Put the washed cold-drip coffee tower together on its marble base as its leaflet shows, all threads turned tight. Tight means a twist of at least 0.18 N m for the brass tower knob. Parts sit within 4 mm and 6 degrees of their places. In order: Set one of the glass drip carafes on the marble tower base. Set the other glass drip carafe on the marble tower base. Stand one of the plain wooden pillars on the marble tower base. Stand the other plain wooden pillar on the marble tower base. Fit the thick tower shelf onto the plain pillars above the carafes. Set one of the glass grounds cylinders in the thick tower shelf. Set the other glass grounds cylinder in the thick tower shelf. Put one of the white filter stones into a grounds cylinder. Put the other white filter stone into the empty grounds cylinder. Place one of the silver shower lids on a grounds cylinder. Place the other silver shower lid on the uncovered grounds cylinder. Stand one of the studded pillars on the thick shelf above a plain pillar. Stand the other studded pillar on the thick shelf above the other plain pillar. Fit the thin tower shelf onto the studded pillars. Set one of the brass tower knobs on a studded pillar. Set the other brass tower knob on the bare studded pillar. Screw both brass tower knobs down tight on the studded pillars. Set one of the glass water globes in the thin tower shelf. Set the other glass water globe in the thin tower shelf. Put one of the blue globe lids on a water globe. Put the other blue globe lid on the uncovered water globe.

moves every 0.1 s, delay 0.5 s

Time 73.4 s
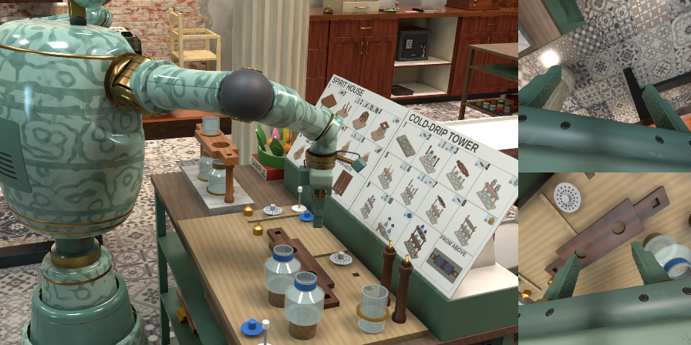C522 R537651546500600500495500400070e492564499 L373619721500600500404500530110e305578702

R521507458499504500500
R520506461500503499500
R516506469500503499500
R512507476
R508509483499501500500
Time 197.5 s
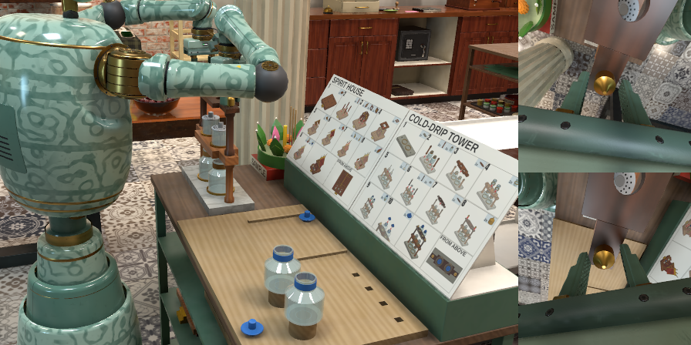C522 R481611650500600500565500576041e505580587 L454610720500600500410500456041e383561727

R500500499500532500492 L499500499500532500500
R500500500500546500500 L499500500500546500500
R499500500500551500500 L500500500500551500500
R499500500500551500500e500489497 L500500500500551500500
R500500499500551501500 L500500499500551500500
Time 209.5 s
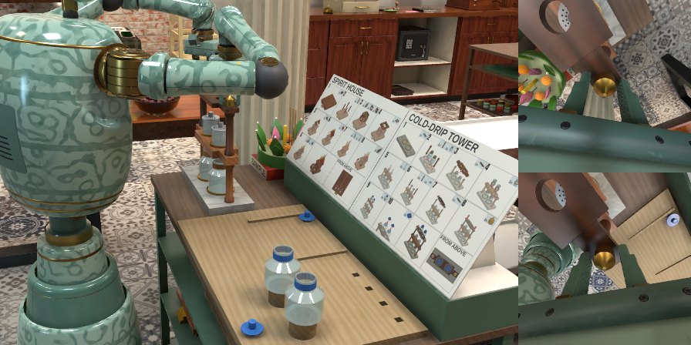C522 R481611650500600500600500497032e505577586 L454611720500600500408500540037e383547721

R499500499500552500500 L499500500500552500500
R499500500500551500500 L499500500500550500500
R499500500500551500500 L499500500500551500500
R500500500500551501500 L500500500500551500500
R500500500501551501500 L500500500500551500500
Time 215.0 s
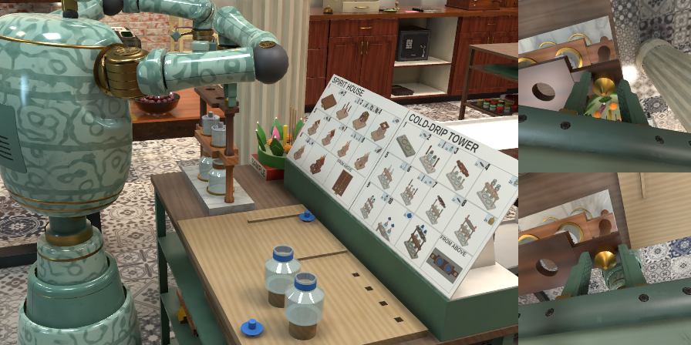C522 R481611650500600500538500407037e504568584 L454611720500600500502500600037e383550723

R500500499500456499482e500508502 L500499499500456500482e500501501
R500500500500492500500 L499499499500492500500
R499500500500531501500 L499500500500531500500
R499500500500549500500 L500500500500548500500
R499500499500552500500 L500500500500552500500
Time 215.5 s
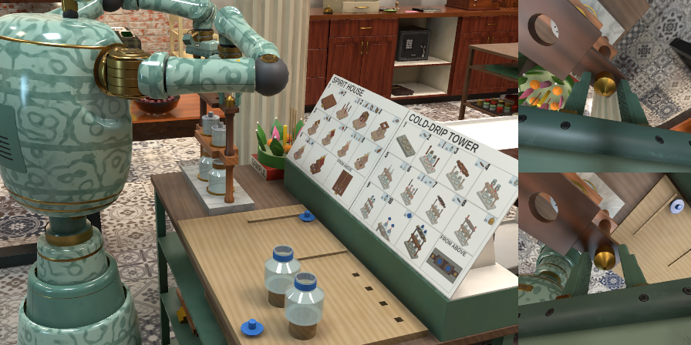C522 R481611651500600500599500489037e505577586 L454611720500600500414500550037e383547721

R499500499501552501493 L499500499500552500500
R499500500501552501500 L499500500500552500500
R500500500500551500500 L499500500500552500500
R500500500500551501500 L500500500500551500500
R499500500500552501500 L500500500500551500500
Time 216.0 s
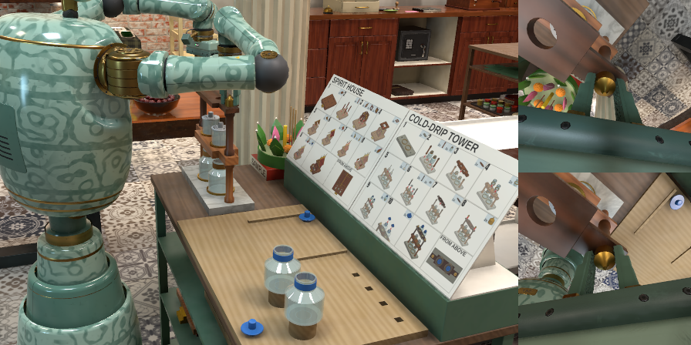C522 R481612650500600500585499448026e505572585 L454611720500600500443500582026e383553724

R499500500500552500500 L500500500500551500500
R499500500500552500500 L499500500500552500500
R500500500500551500500 L499500500500552500500
R500500500501551500500 L500500500500551500500
R500500499501551500500 L500500500500551500500
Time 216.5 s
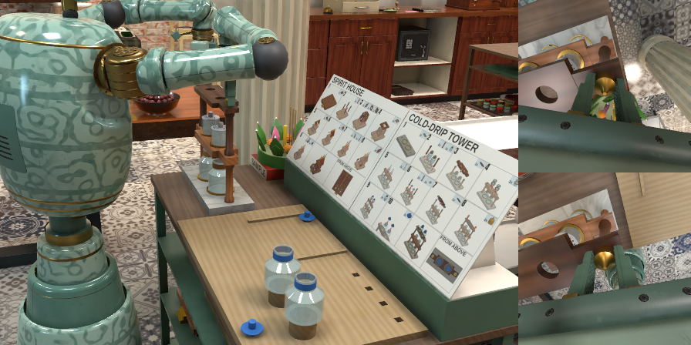C522 R481612650500600500514500401026e504566583 L454611720500600500527500596026e383560726

R500500499500552500500 L499500499500552499500
R500500500500552500500 L499500500500552499500
R499500500500552500500 L499500500500552500500
R500501500500551500500 L500500500500551500500
R500501499500551500500 L500500500500551500500
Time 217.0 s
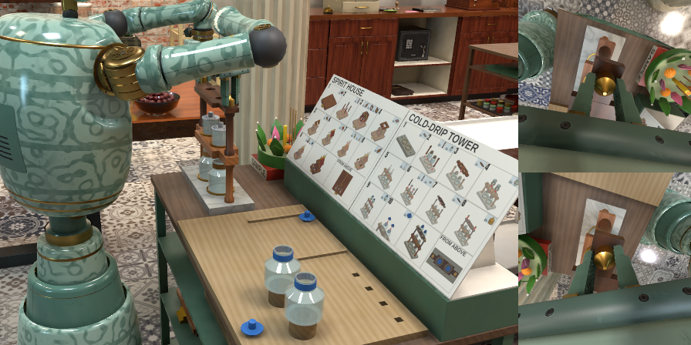C522 R481612650500600500420500440026e502557582 L454611720500600500597500523026e385570727

R499501499500551500500 L500500500500551499500e503510498
R499501499500552500500 L499500500500552499500e499503501
R500501500500552500500 L499500500500552500500e498499501
R500501500500552500500 L500500500500552500500
R500501499500552500500 L500500500500551500500e500501500
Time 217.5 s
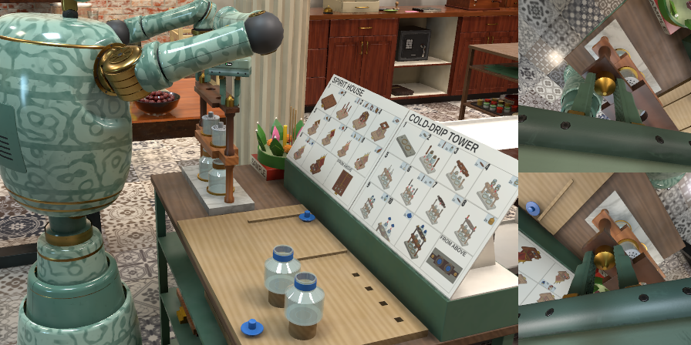C522 R481611650500600500405500532026e500550581 L454611720500600500573500432026e386578726

R500501499500552500500 L500500500500551500500e498497501
R500501499500551500500 L499500500500552500500
R500501499500551500500 L499500500500551500500
R500501499500549500500 L500500500500548500500
R500501499500530500500 L500500500500530500500
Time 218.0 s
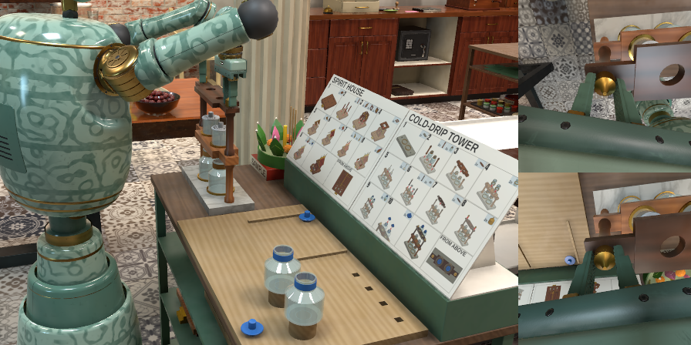C522 R481612651500600500465500593026e497543582 L454611720500600500494500400026e387580725

R500501499500510500500 L500500500500511500500
hold
hold
R500501499500477500511 L499500500500477500511
R500501499500455500500 L499500500500455500500
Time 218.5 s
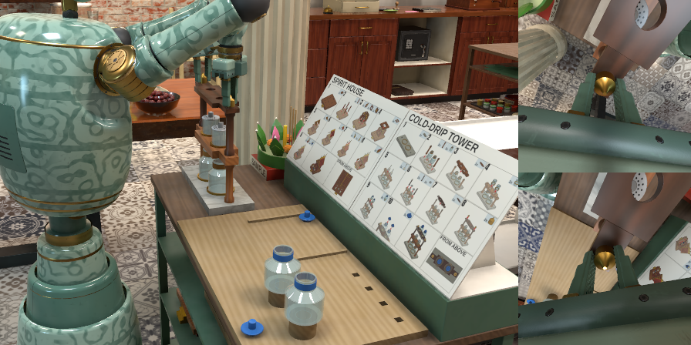C522 R481611651500600500554500584026e492533583 L454611720500600501417500445026e388583724

R500500500500447500500 L500500500500447500500
R500499500500447500500 L500499499499447500500
R499499500500448500500 L499499500499448500500e496488503
R499500500500448500500 L500499500500448500500
R500500500500447500500 L500499499500447500500
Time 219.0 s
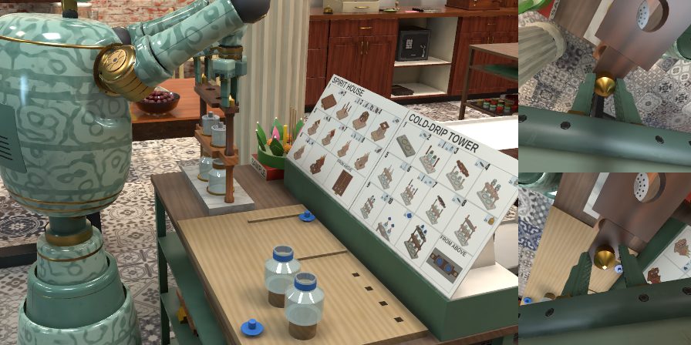C522 R481612650499600500527500596037e494537582 L454611720500600501437500422037e387581725

R500500499500448500500 L500499499500448500500
R499499500500448500500 L499499500500447500500
R499499500500448500500 L499499500500447500500
R500500500500448500500 L500499499500448500500
R500500500500447500500 L500499499500447500500
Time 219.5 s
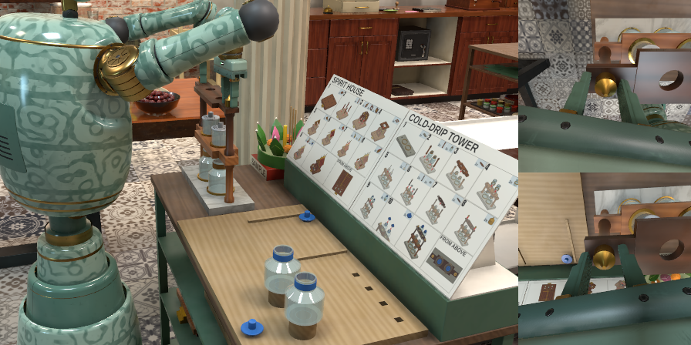C522 R481612651500600500442500582037e498544582 L454611720500600500521500402037e385574727

R500500500500448500500 L500499499500448500500
R499500500500449500500 L499500500500448500500
R499499499501448500500 L499500500499448500500
R499499499501448499500 L500499500499448500500
R500500500500449499500 L500499499500448501500
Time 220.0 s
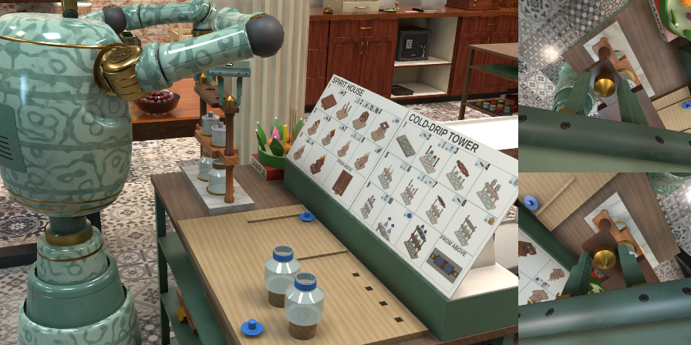C522 R481612651499600500401499486037e502554582 L454611720500600500597500475037e383564727

R500500500500448500500 L500499499500447501500
R499500500500447500500 L500499499500448500500e501482493
R499500500500447499500 L499499500500447500500
R499499500500448499500 L499499500500447500500
R500499500500448500500 L499500500500448500500
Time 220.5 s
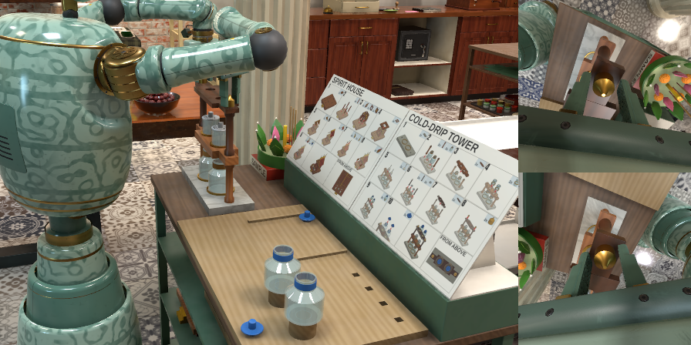C522 R481612650500600500447500415037e503560582 L454611720500600500581500559037e383558726

R500500500500448500500 L500500500500448500500e501495497
R499500499500448500500 L500499499500448500500e501499499
R499500500500449500500 L499499500500448500500e501500500
R500499500500449499500 L499499500500448500500e499501501
R500499499500448499500 L499500500500448500500e499501501
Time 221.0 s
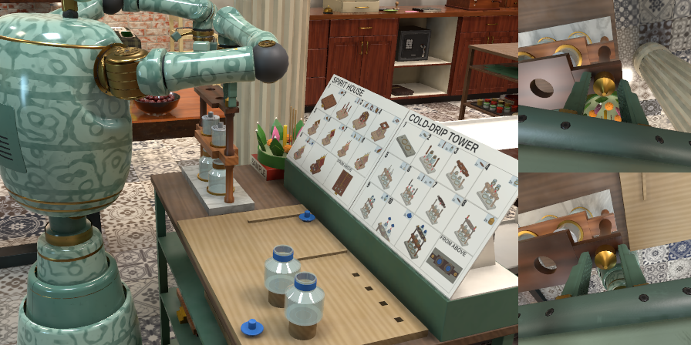C522 R481612651500600500542500409037e504567583 L454611720500600500494500600037e383549722

R500500499500455500482 L500500500500455500482e499502501
R499500500500492500500 L500499499500491500500
R499500500500532500500 L499499499500531500500
R499500500500550500500 L499499499500550500500
R499500500500553500500 L499499499500554500500
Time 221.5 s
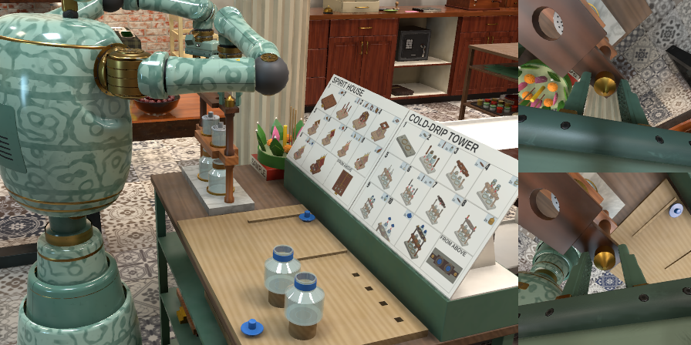C522 R481612651500600500599500485037e505575585 L454611720500600500413500550037e383547721

R500500500500553500500 L500499499500552500500
R500500500500553501500 L500500500500553500500
R499500500501553501500 L499500500500553500500
R499500500501553500500 L499499500500553500500
R499500499500553500500 L499499500500552500500
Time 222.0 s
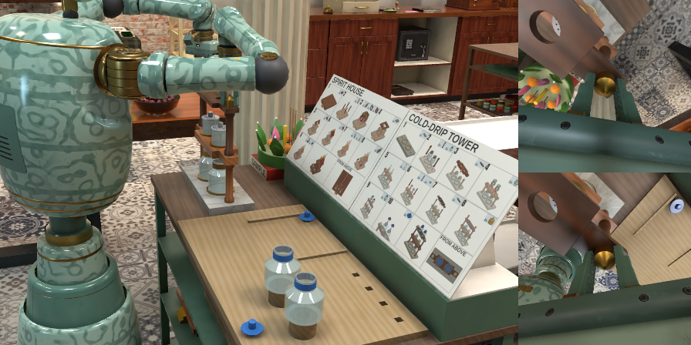C522 R481612650500600500588500453026e505572585 L454611720500600500435500576026e383554725

R500500500500552500500 L500499500500552500500
R500500500501552500500 L500499500500553500500
R499500499501553500500 L499500500500553500500
R499500499501552500500 L499500500500552500500
R500500500500552500500 L499499500500552500500
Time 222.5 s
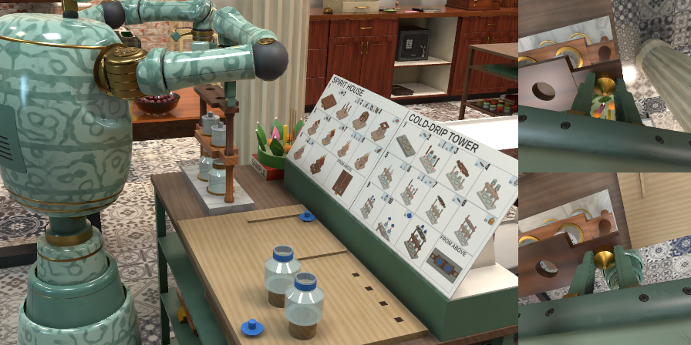C522 R481612650500600500508500400026e504564583 L454611720500600500529500596026e383563727

R500500500500553500500 L500499500500552500500
R500500499500553500500 L500500500500552500500
R500500499500552500500 L499499500500552499500
R500500500500552500500 L499499500500552499500
R500500500500553500500 L499499500500553499500
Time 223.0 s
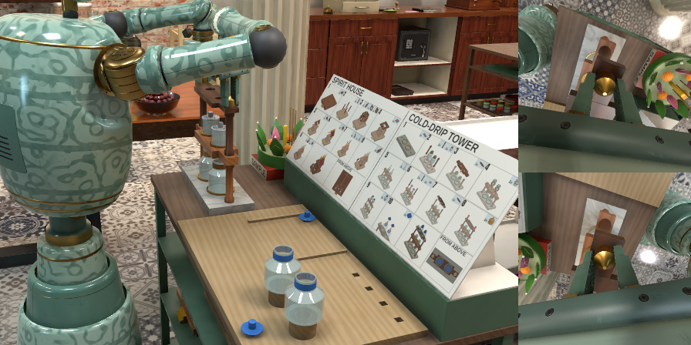C522 R481612650500600500427500431026e503559582 L454611720500600500593500538026e384569727

R500500499500553500500 L500499500500553499500e502508498
R499500499500553500500 L500499500500553499500e500502500
R499500499500552500500 L499499500500553499500e499499501
R500501500500553500500 L499499500500553499500e499500501
R500500500500549500500 L499499500500549500500e500500500
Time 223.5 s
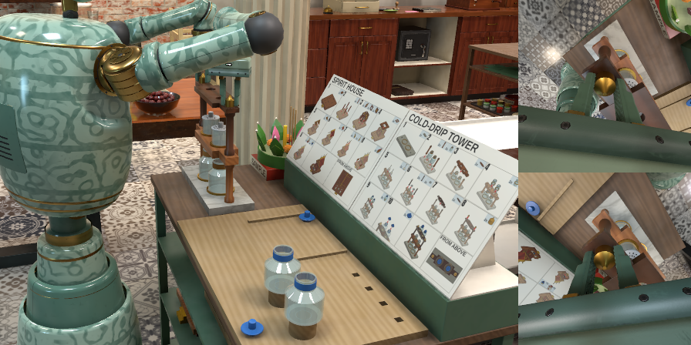C522 R481612651500600500406500533026e500550582 L454611720500600500577500436026e386579726

R500500499500532499500 L499500500500532500500
R500500499500512499500
hold
L500500500500501500500
hold
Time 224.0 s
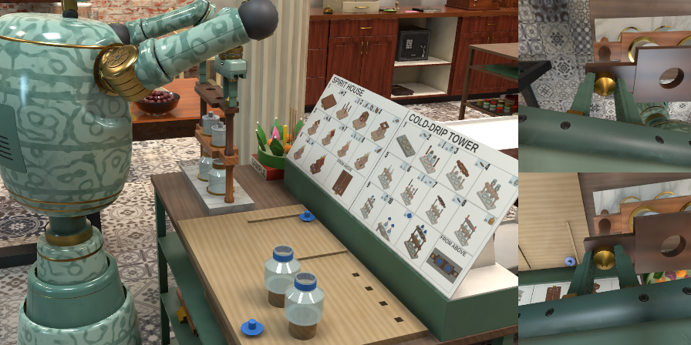C522 R481612651499600500465500594027e498543582 L454611720500600501499501400026e386579726

R500500500
R500500500500500500515 L500500500500501500515
hold
hold
L499499499500500500500
hold
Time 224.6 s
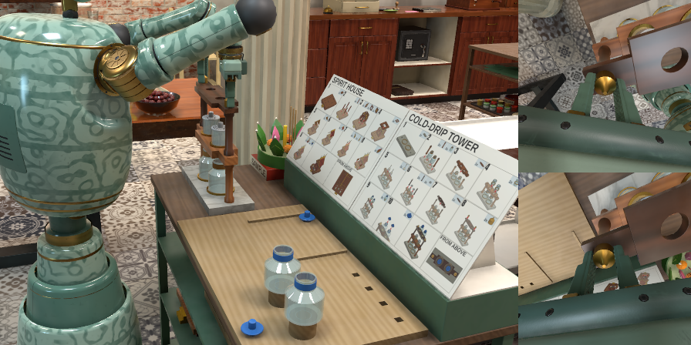C522 R481612650500600500483500599026e496541582 L454611720500600500481500402026e386580726

hold
hold
R499490499 L500490500
R500479498 L497480500
R503473490 L486478502500498500500
